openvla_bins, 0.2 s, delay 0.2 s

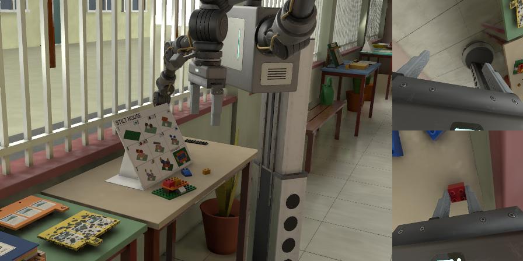R -183 33 2505, -4 96 26, -84 -17 52, 30. L 20 -38 1144, -4 97 26, -39 -25 88, 110. Base. Camera 725, 4 -97 -26

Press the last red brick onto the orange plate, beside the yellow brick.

157 123 106 126 131 128 0 128 128 128 128 128 128 255 128 128 128
